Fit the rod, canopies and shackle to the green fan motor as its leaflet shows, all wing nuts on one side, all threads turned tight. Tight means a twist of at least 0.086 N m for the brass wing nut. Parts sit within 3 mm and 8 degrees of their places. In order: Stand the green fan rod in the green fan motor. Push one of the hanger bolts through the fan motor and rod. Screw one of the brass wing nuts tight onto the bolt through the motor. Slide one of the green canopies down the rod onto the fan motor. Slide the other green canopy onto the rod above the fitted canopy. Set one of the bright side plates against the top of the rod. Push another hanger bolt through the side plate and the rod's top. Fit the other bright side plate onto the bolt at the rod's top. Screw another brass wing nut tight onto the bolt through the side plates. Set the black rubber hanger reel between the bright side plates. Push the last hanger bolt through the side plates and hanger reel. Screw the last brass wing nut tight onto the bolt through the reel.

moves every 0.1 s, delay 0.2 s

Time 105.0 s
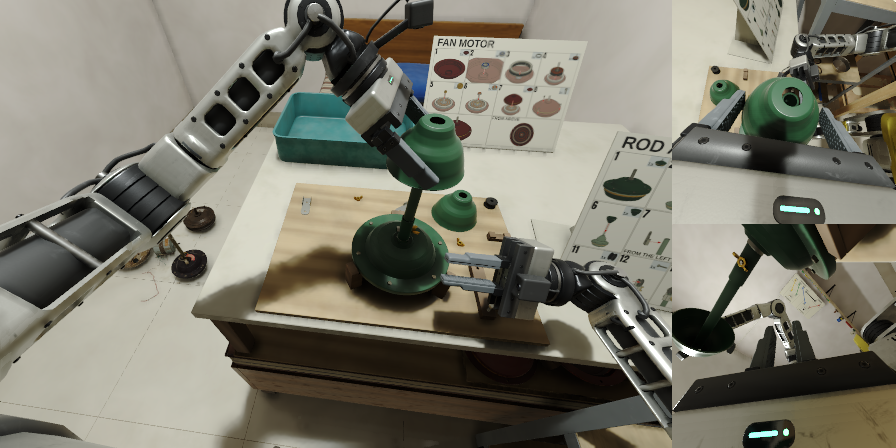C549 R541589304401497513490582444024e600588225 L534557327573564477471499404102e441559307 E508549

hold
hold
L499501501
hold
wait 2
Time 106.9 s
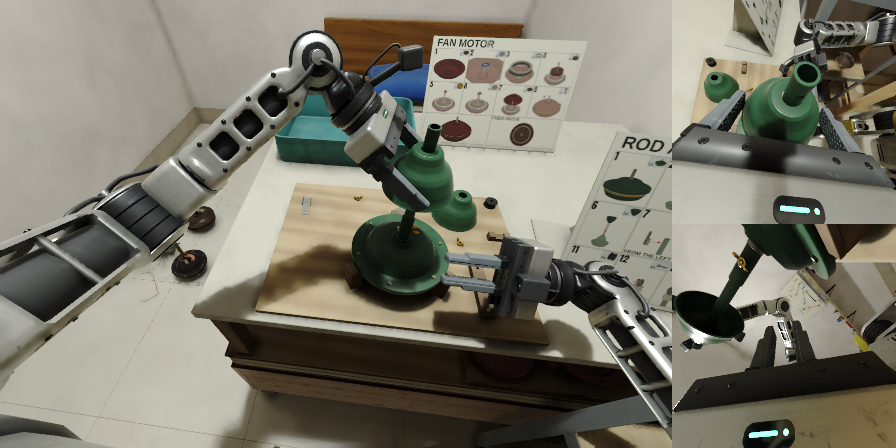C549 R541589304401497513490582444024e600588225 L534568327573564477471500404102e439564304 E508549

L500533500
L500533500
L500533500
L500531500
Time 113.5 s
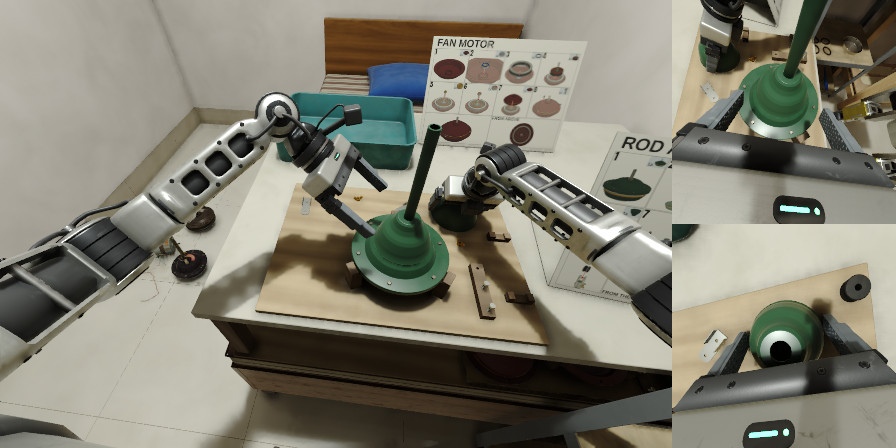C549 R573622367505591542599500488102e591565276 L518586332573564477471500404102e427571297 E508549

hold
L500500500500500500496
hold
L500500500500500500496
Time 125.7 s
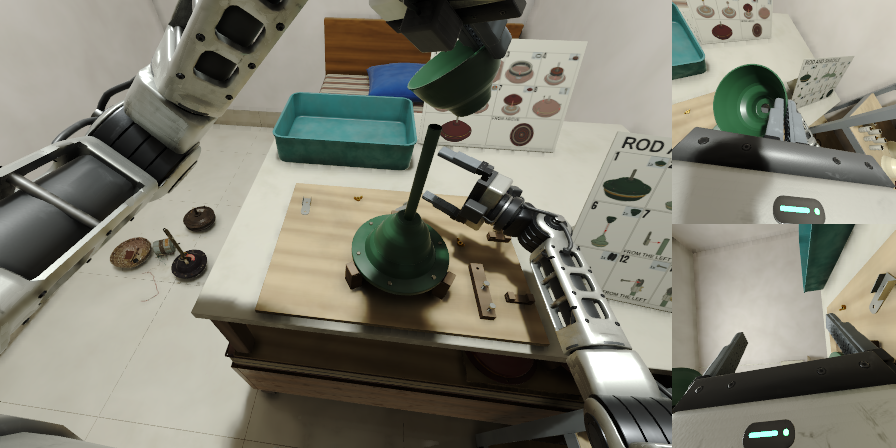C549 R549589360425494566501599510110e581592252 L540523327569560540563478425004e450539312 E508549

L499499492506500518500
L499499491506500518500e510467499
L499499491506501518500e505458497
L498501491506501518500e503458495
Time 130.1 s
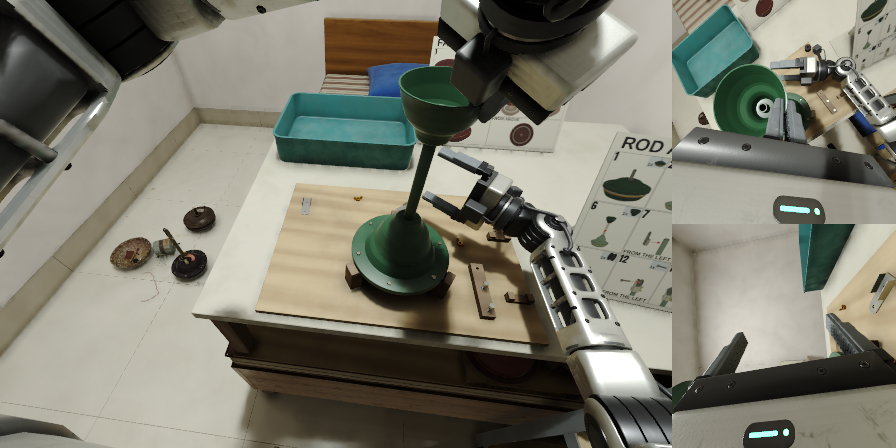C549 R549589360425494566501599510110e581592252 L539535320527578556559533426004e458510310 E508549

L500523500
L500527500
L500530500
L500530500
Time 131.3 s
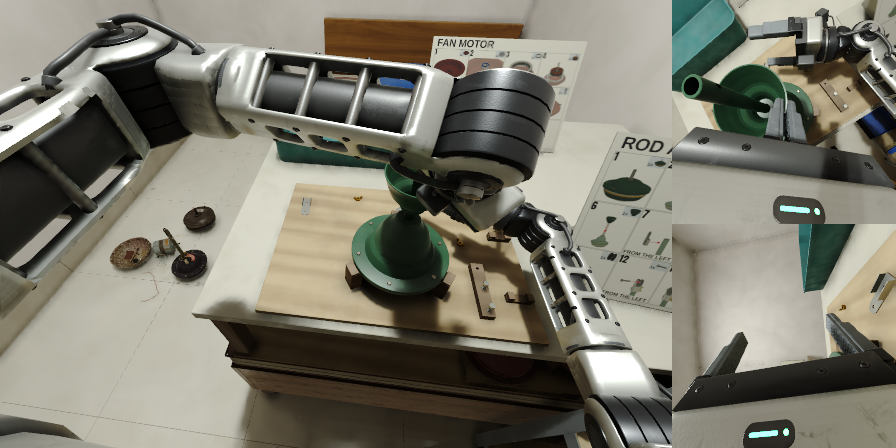C549 R549589360425494566501599510110e581592252 L539568320527578556559533426004e456526312 E508549

L500506500
hold
hold
hold
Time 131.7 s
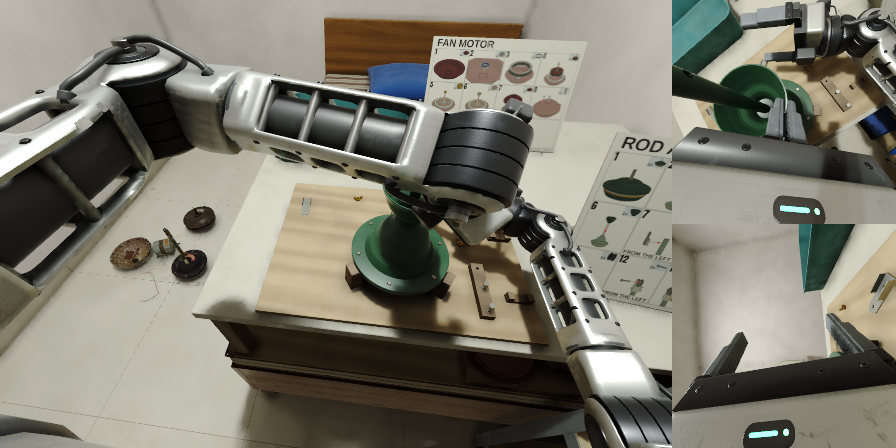C549 R549589360425494566501599510110e581592252 L539573320527578556559533426004e456530312 E508549

L500500500500500500512
hold
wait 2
L500493500
L500480500
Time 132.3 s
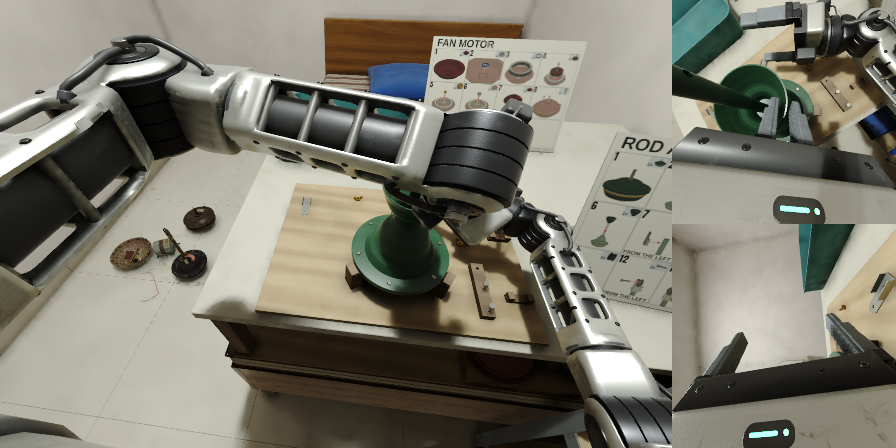C549 R549589360425494566501599510110e581592252 L539573320527578556559533426016e456530312 E508549

L494475497501500501500
L482479492503499503500
L470491488506498505500
L461506485508497506500
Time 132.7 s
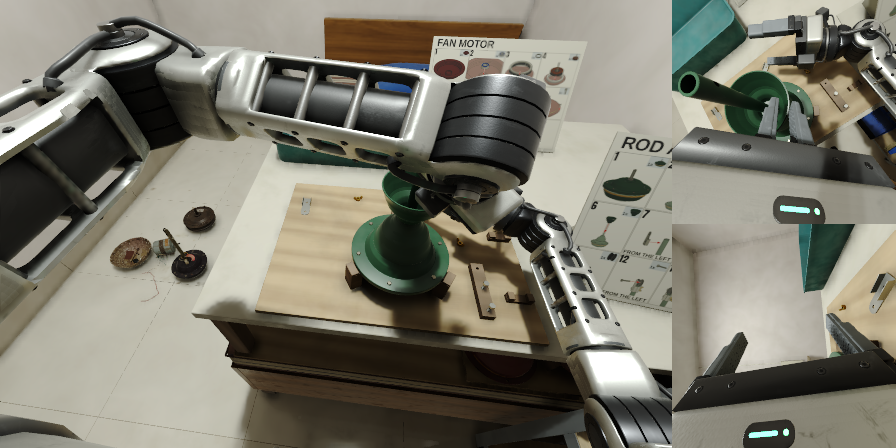C549 R549589360425494566501599510110e581592252 L538566319527578557558534426016e456526312 E508549

L457516484509496506500e486491501
L456519486508495505500e490479498
L457522493507493504500e490483499
L458526504505491501500e486490499
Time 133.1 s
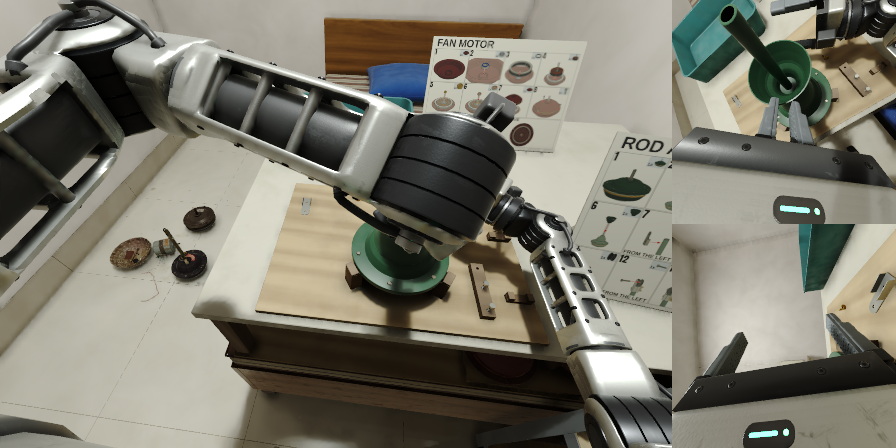C549 R549589360425494566501599510110e581592252 L523567313519573566558546433016e450522313 E508549

L462528515502490498500e479496499
L467528524500489495500e470505500
L472528530499488493500e468516499
L476528535498487491500e466517498
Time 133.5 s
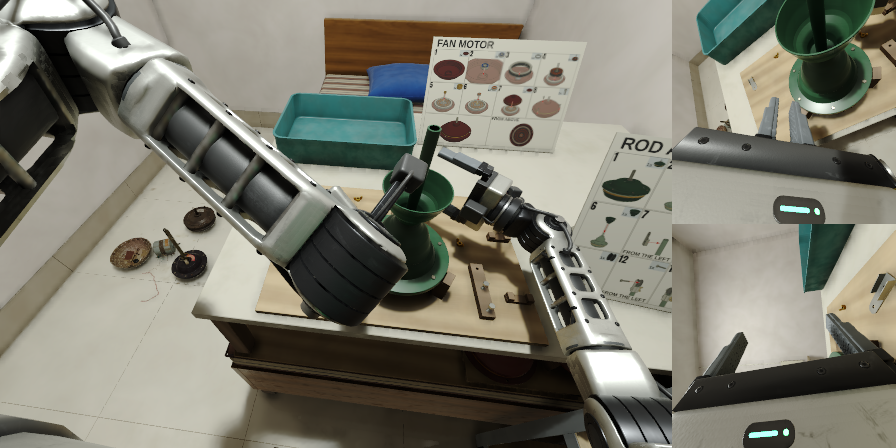C549 R549589360425494566501599510110e581592252 L505578314509568573565551444016e444517312 E508549

L480527538497488490500
L483525539497488490500
L484525539497488490500
L486524540497489489500
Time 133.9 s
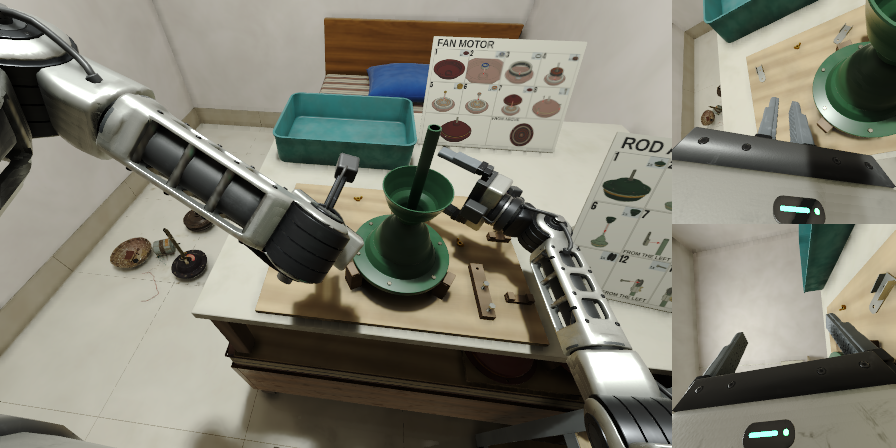C549 R549589360425494566501599510110e581592252 L495589329505569572580541456016e429524312 E508549

L487524541496489488500e485512495
L487524541496489488500
L488524541496489489500
L487523541496488489500
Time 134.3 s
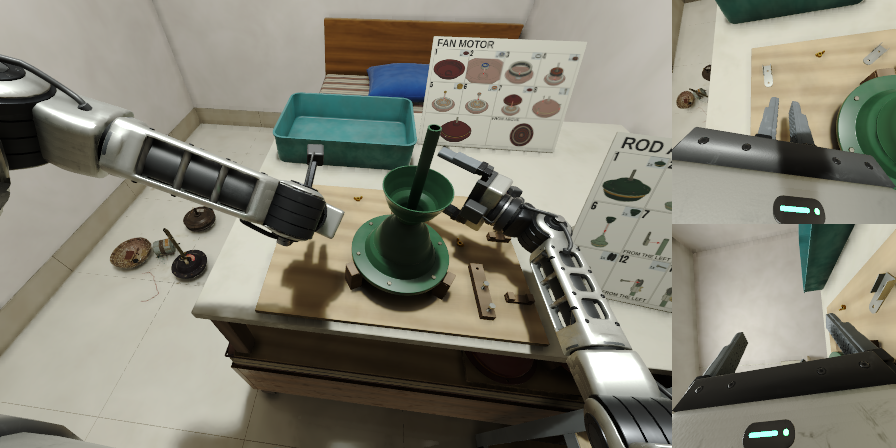C549 R549589360425494566501599510110e581592252 L489600346504572569592525469016e421530309 E508549

L487523540496489489500
L489522538497490489500
L492516528498492492500e505510500
L497507513499496496500e505504501
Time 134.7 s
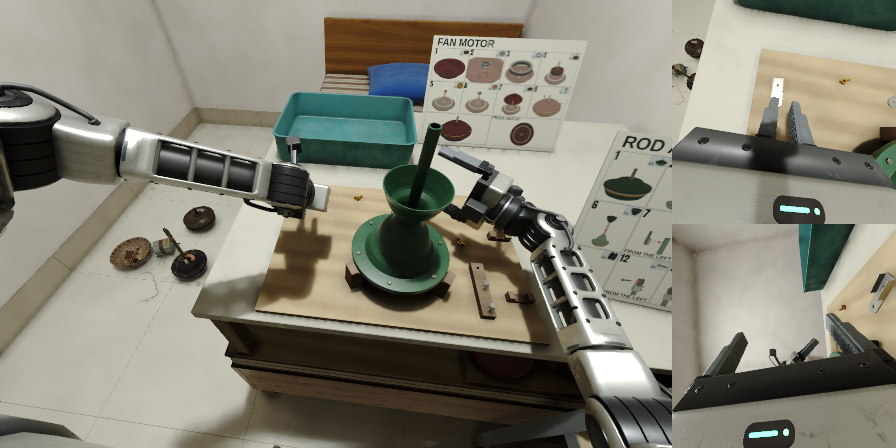C549 R549589360425494566501599510110e581592252 L483610364504576565599508485016e419537308 E508549

Le502499501
hold
hold
L500500500500500500520
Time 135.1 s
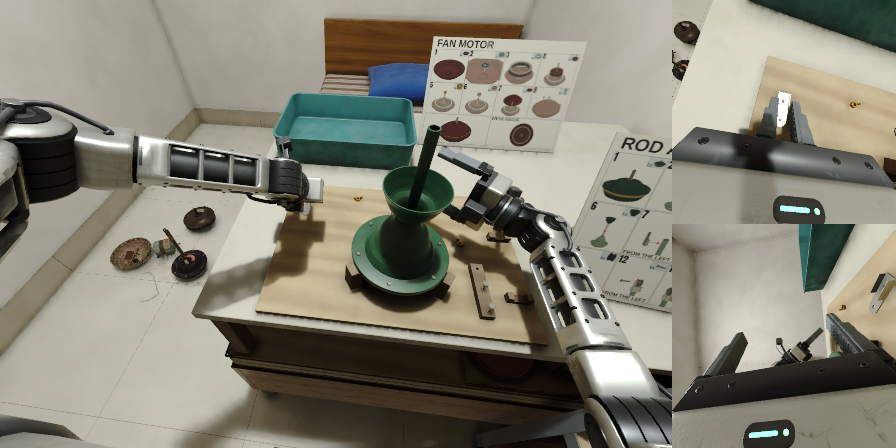C549 R549589360425494566501599510110e581592252 L481615372505577564600500492016e420540308 E508549

hold
hold
hold
L501505504
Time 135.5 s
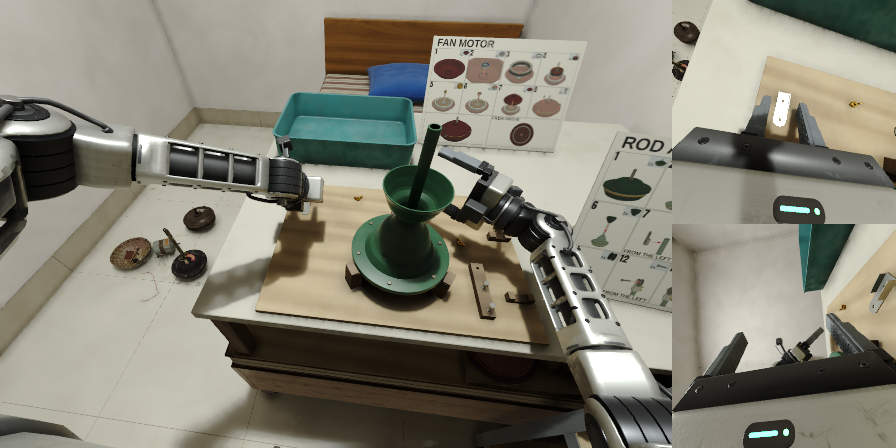C549 R549589360425494566501599510110e581592252 L481615372505577564600500492036e420540308 E508549

L502515512
L503520516
L502517515
L501511509
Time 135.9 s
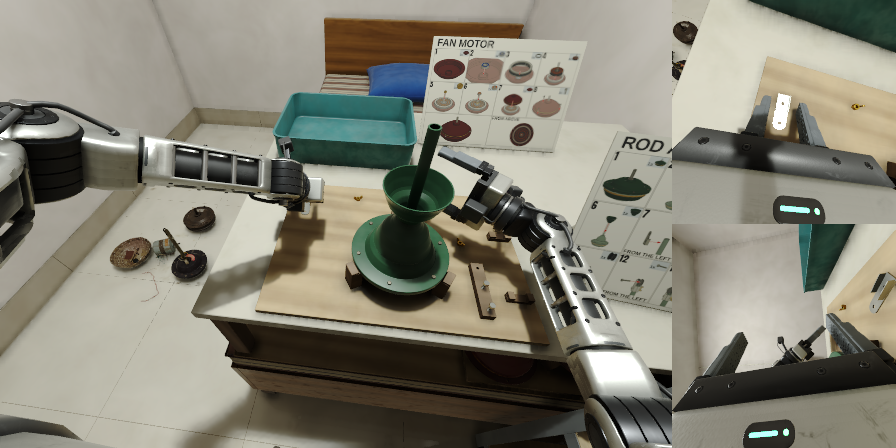C549 R549589360425494566501599510110e581592252 L481619375505577564600500492036e424543309 E508549

R500500500
hold
L500500500
hold
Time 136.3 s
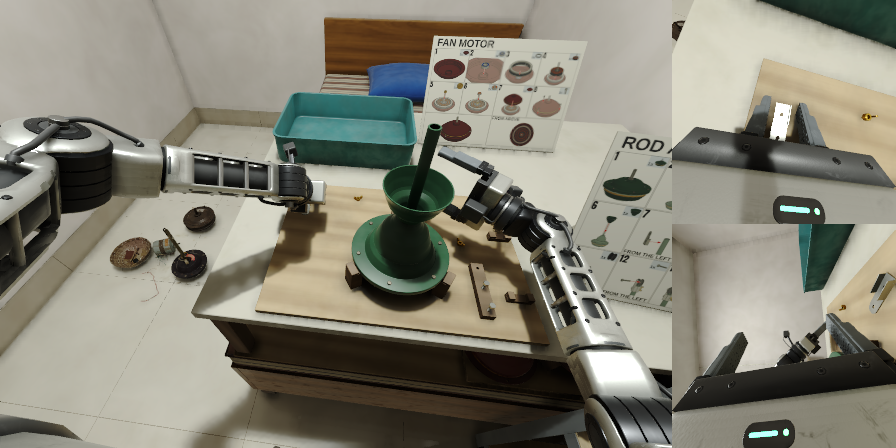C549 R549589360425494566501599510110e581592252 L482623378505577564600500492036e426545309 E508549

R500500500500500500460 L500500500500501500464
R500500500500500500460
R500500500500500500460 L500500500500500500500
hold
hold
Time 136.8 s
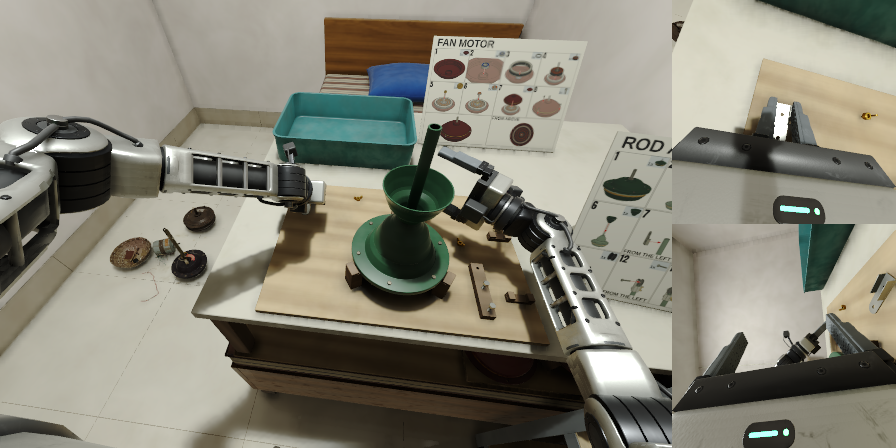C549 R549589360425494566501599510110e581592252 L482623378506577564600500491020e426545309 E508549

R500500500500500500460
R500500500500500500460
R500500500500500500460
R500500500500500500481
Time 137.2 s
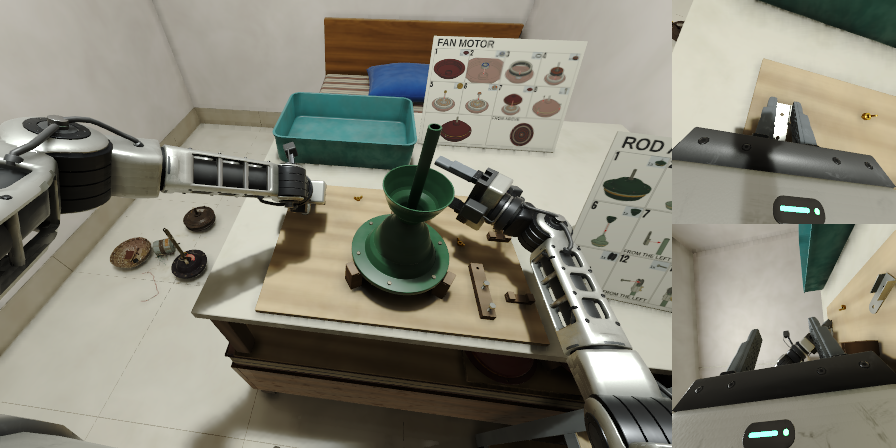C549 R549589360425494566501599510052e581592252 L482623378506577564600500491020e426545309 E508549

hold
hold
hold
R496490498500500496500
R488472495501500490500e513496495
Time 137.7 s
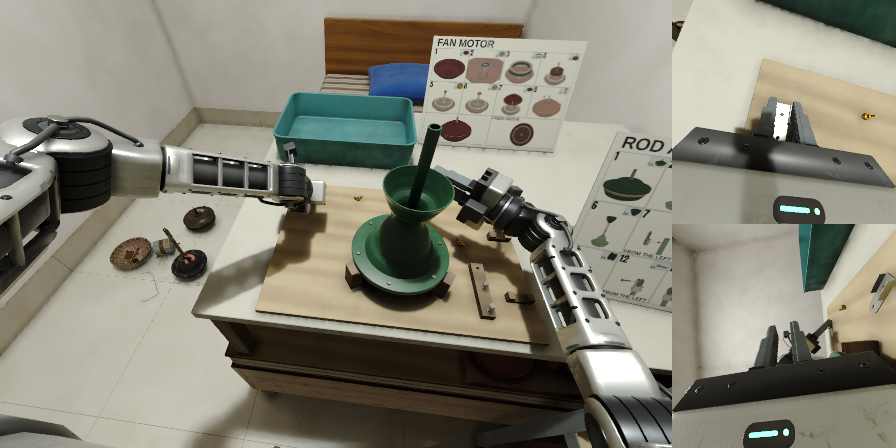C549 R549589360425494566501599510018e581592252 L482623378506577564600500491020e426545309 E508549

R482458493501501485500e521491496
R481454492501502484500e527485501
R481454491501501484500e528480508
R481454491501501483500e523477515
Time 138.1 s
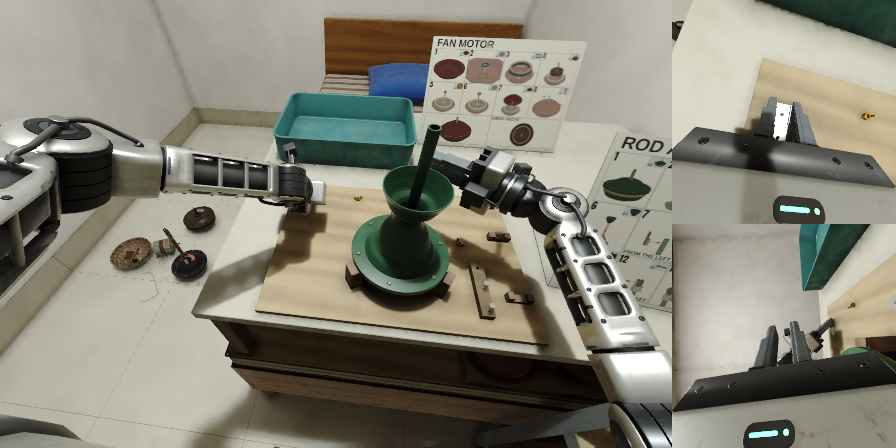C549 R543576358426506567517598511018e586590250 L482623378506577564600500491020e426545309 E508549

R481457492501501483500
R483461492501501482500
R485467493501502482500 L500492501
R487473495501502482500 L499479502
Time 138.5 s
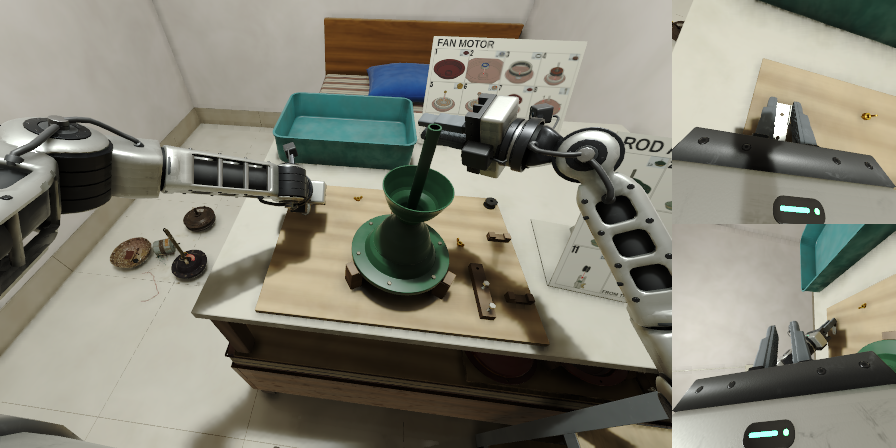C549 R535557354431523569542590512018e596580256 L482623378506577564600500491020e426545309 E508549

R488479495501502482500 L497465506501500502500
R489483495502502482500 L493456513502500504500e494473502
R490486496502502482500 L490452519502499505500e498471503
R491488497502502482500 L489451521502499506500e501472503
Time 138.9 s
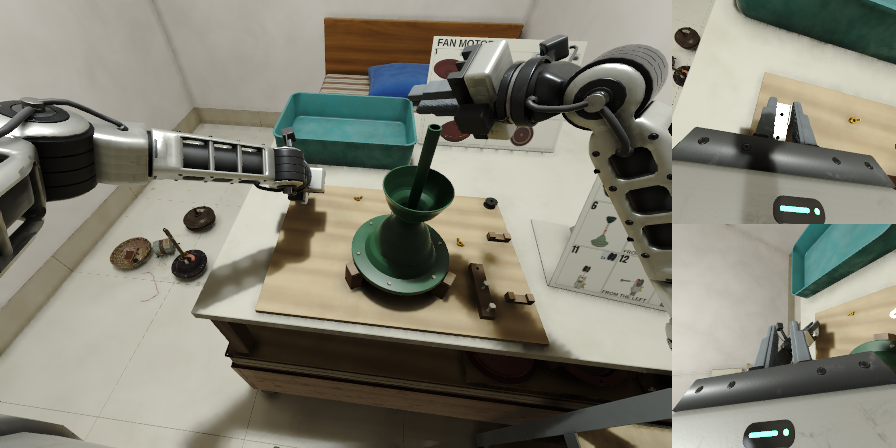C549 R530546351442539571565575512018e597570267 L481612380504576565600502491020e424541309 E508549

R491491497502502481500 L489451520501500507500
R492493497502502482500 L491450518501501507500
R493494497502502482500 L493449515500502507500
R494496497502502482500 L496448511499504508500
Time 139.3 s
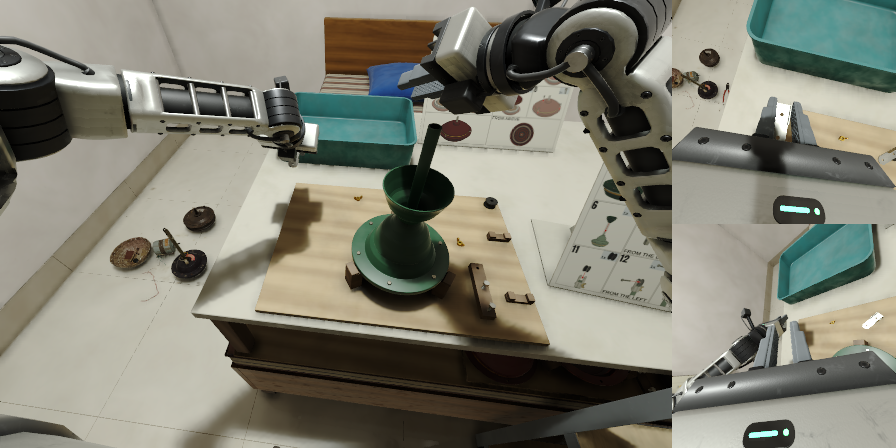C549 R526542350457551574583554511018e595561276 L476591388497575567599511492020e423528310 E508549

R494497497502502481500 L500448507498506508500
R494498498502502482500 L505448502496508509500
R495499498502503482500 L510451497494510509500
R496501498502503482500 L517456491493512509500e515474498
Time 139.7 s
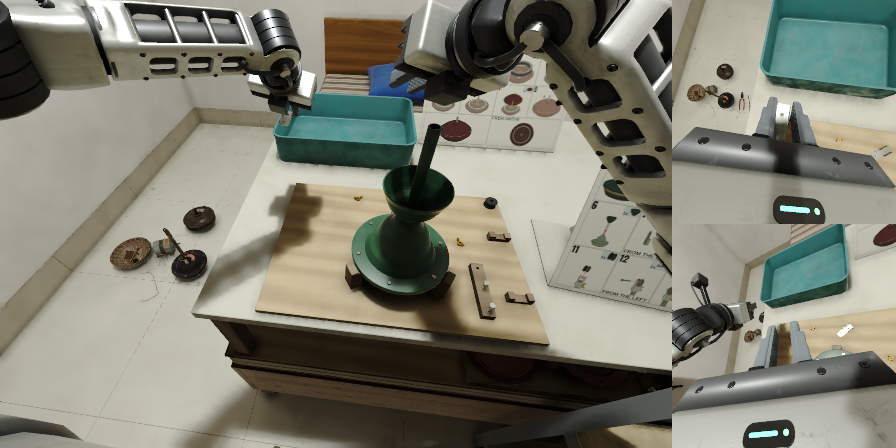C549 R523540349474558577595529510018e591552283 L475569393493575565596522485020e425518310 E508549

R495501498502502482500 L520465487492514509500
R495502498502502482500e490474510 L523472485492515508500
R495502498502502482500e492469509 L524479484492515508500
R496501498502503482500e492469508 L525485483492515507500
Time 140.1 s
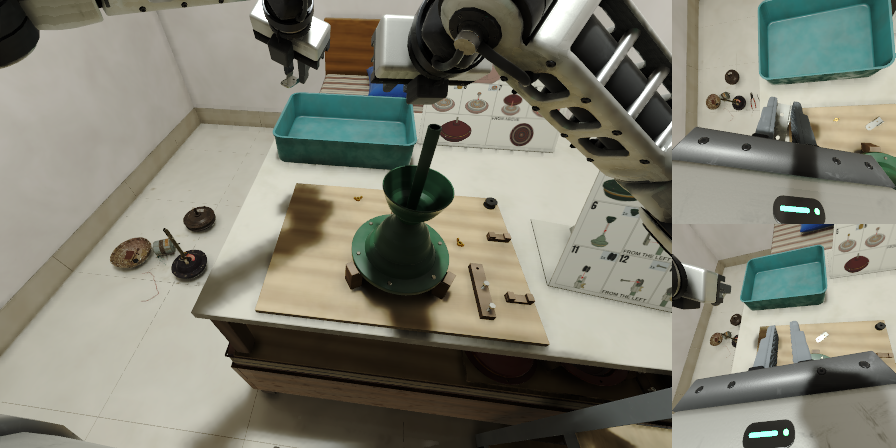C549 R520540348496560580600499506018e584542289 L484550388495582557586532461020e432506309 E508549

R496502498502503482500e486471508 L527488482492515507500
R496502498502502481500e486472507 L527492482492516506500
R496501498502502481500e484472505 L528495481492516506500
R496501498502502482500e483471504 L528498480492516506500
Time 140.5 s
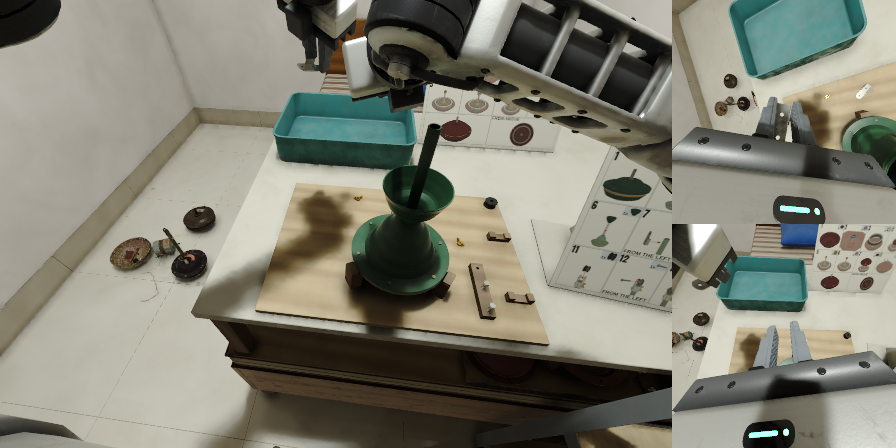C549 R519541347513557581597475502018e581532292 L494545381497587549573535442020e438504309 E508549

R495501498502502482500e481472503 L528500479493516505500
R495500498502502482500e478473502 L528500478493516505500
R494501498502503482500e475477502 L528504477492516505500
R495500498502503482500e474477500 L529506477492517504500
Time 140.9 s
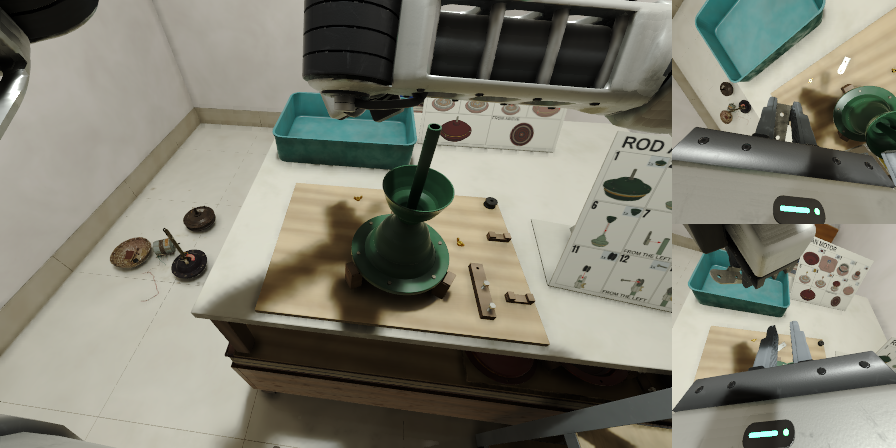C549 R517541347530548583586449498018e573519294 L506544372501592539554533422020e446502309 E508549

R495500498502502482500e473479499 L529507477493517504500
R495500497502502482500e472480497 L528509476493517504500
R496499498502502486500e477484497 L528508475493516504500
L528509475493516504500
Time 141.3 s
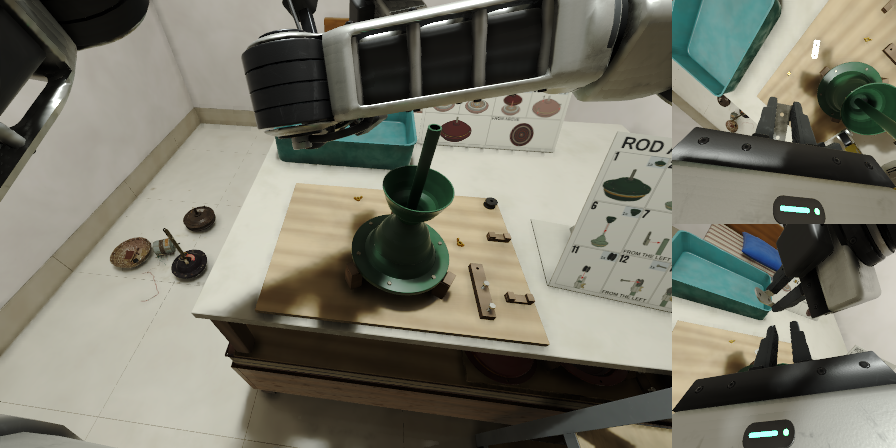C549 R515542346546533582566425492018e559508293 L520547360503596527527525407020e457504308 E508549

L522507481494513503500
L511504491
hold
L499500500500500499500
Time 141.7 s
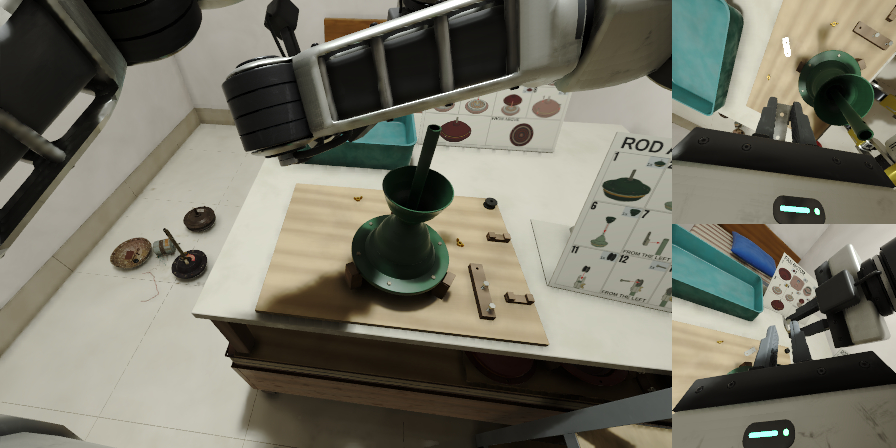C549 R514541345549529582562422491018e556506293 L528550353502598518509518402020e464506307 E508549

hold
hold
R507504510e502492497
R512508520499500501500e504487495
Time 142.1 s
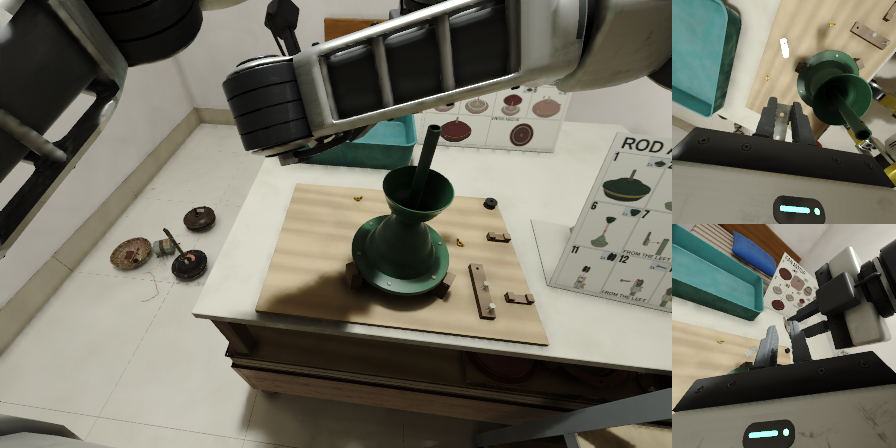C549 R514541345549530582562422491018e557506293 L528550353503598518509518402020e464506307 E508549

R513507520e503489496
R509505514500500501500e503494498
R505503507
L500500500
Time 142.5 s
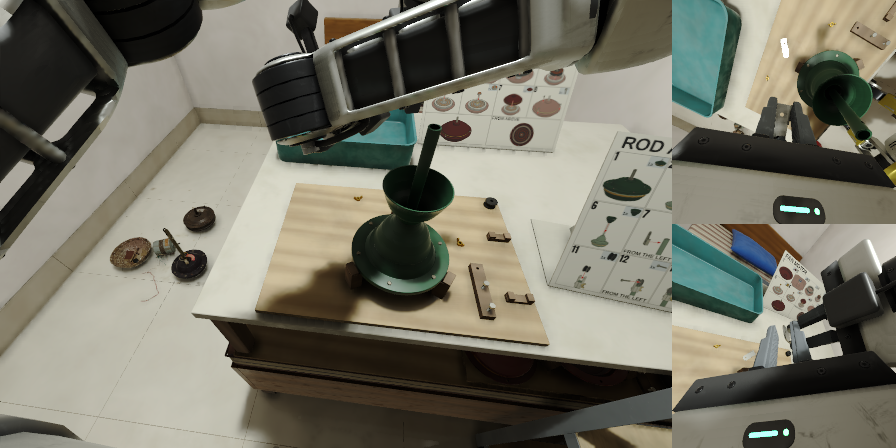C549 R519544352549531582563423492018e557502292 L528550353503598518509518402020e464506307 E508549

R500500500
hold
R499500500500500500482
hold
R500500500
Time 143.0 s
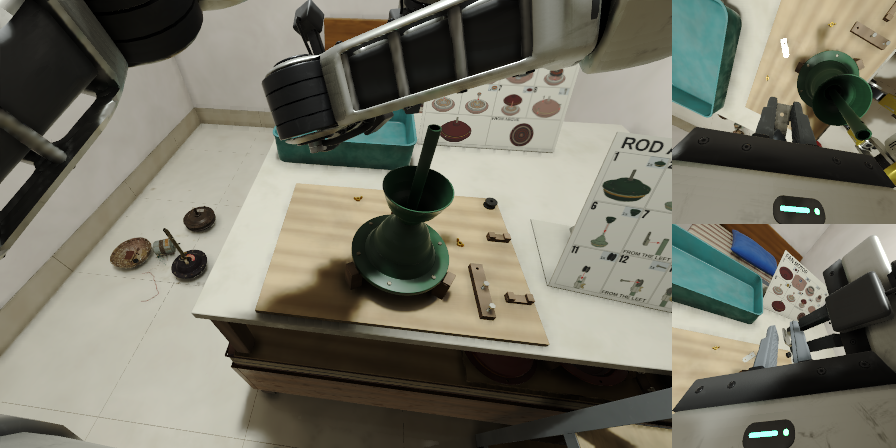C549 R519545353548531582563423492018e558502292 L528550353503598518509518402020e464506307 E508549

hold
R500500500
hold
hold
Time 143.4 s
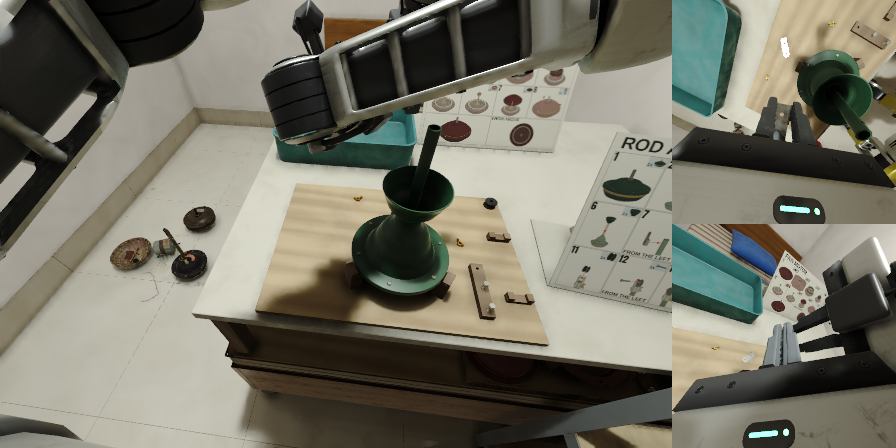C549 R519544353549530582563423491002e558502292 L528550353503598518509518402020e465506307 E508549

L500500500500500500512
hold
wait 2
L500495499
L500487498
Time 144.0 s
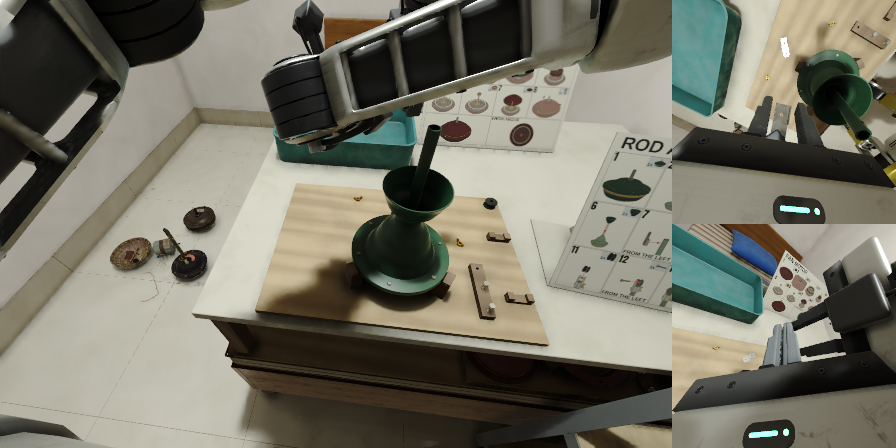C549 R519544353548531582563423492002e558502292 L528550353503598518509518402032e465506307 E508549

L500479496
L499473495
R497503494498498500500 L499477496
R491509483493494499500 L499488497
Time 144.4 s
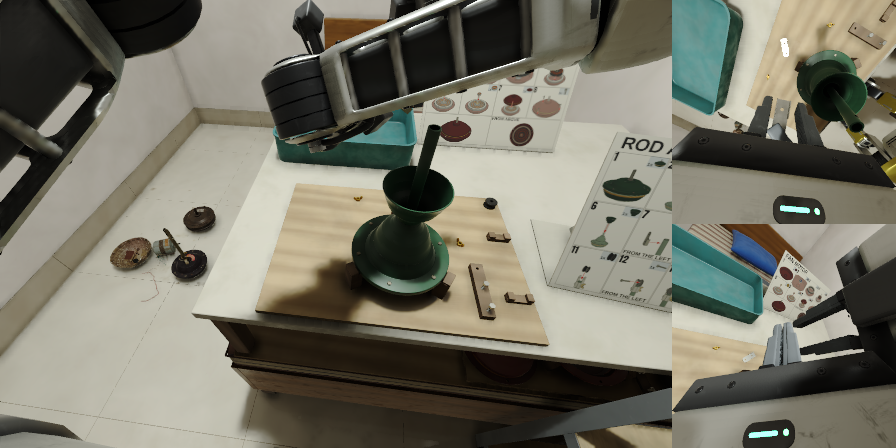C549 R519544353548531582563423492002e558502292 L528545352503598518509518402032e465503306 E508549

R486515472490491497500
R484517466488489496500
R485518462487488497500
R487517459487487497500
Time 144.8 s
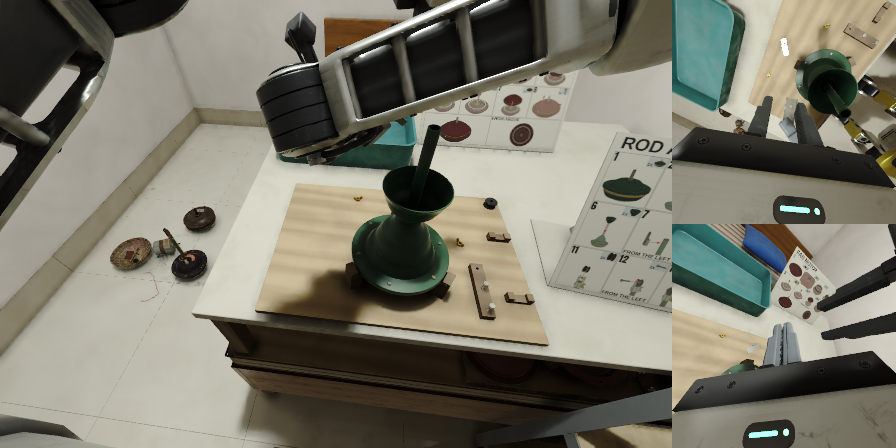C549 R515549345541538583561421506002e559501291 L528539350503598518509518402032e465500305 E508549

R493516456488488498500e505489495
R501513453489489499500e509483492
R513508456492493503500e519488492 L500500500
R527503467497501508500e528492492
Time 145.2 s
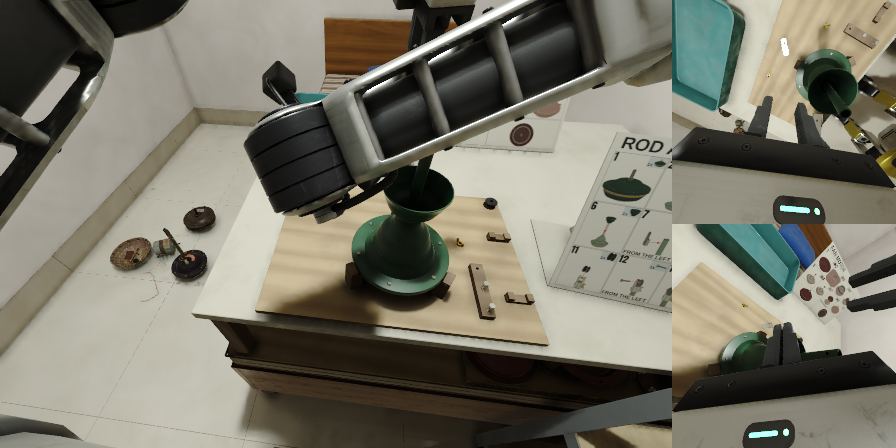C549 R510555329529550581555422529002e561499290 L528539350503598518509518402032e465500305 E508549

R533498481502508511500e527489489
R531495493505511512500e523489488
R527494501506513512500e522495491
R525493505507513512500
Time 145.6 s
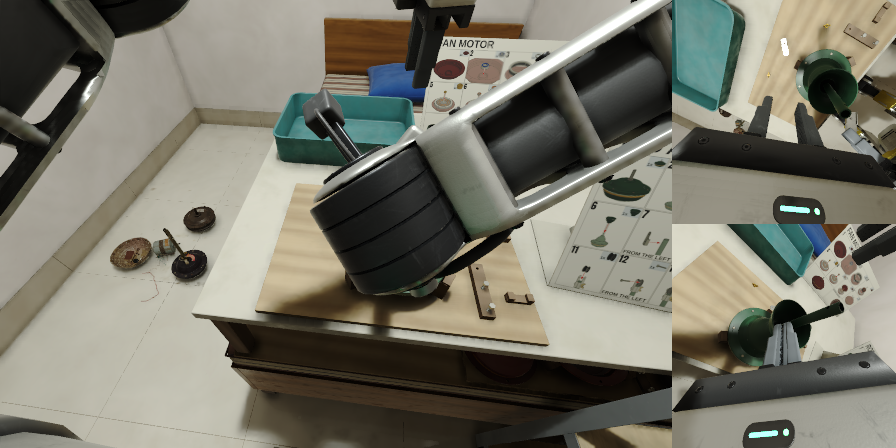C549 R519557315522557579562429533002e570494286 L528539351503598518509518402032e465500305 E508549

R524492507507513511500
R523492507507513511500e517498492
R517494506506510509500e511496493
R508497503e505497496
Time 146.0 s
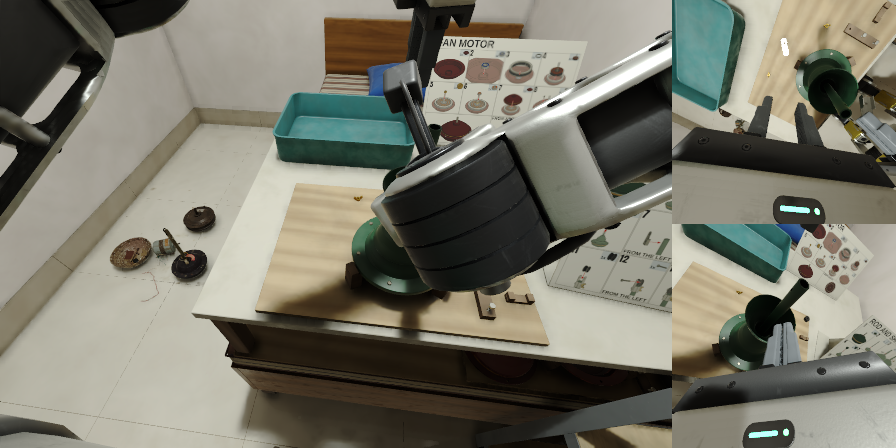C549 R531554316527553580578439514002e580494283 L528539351503598518509518402032e466500305 E508549

hold
hold
R500500500
B500500495
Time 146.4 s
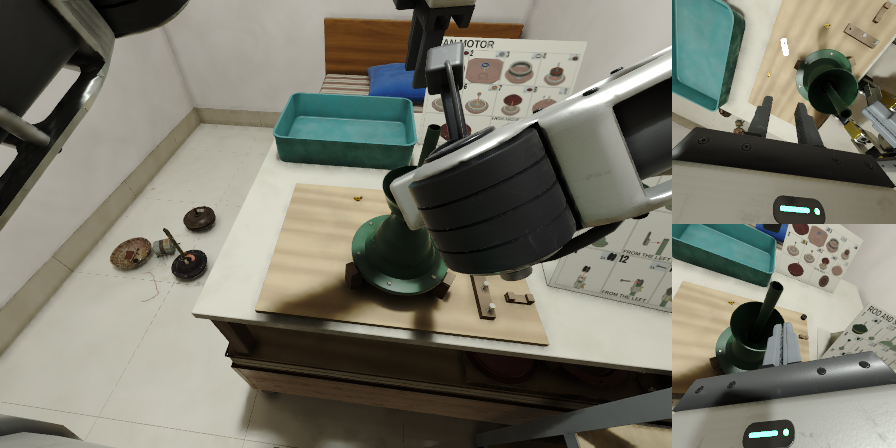C549 R535553317530551580584445504002e583493281 L528539351503598518509518402032e466500305 E508549

B500500482
L501500500 B500500465
R502500499500501500500 B500500449
L502500499 B500500440
B500500437
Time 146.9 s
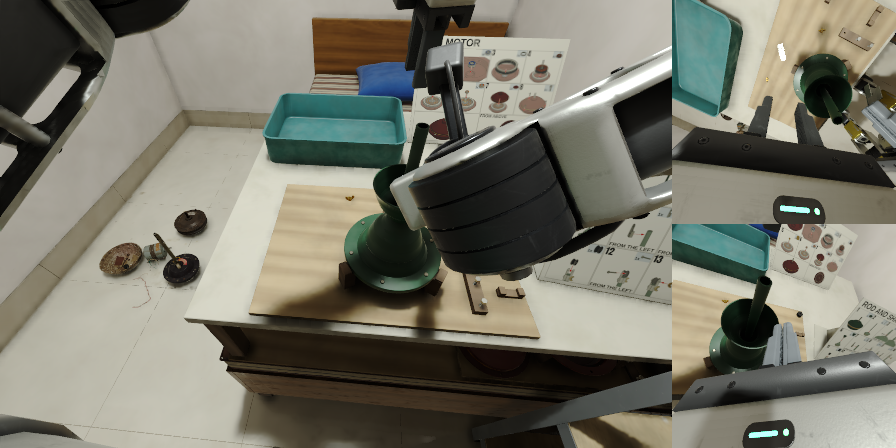C549 R535552317530551580584445504002e583493281 L528539351503598518509518402032e466500305 E508549

B500500442
B500500453
B500500470
hold
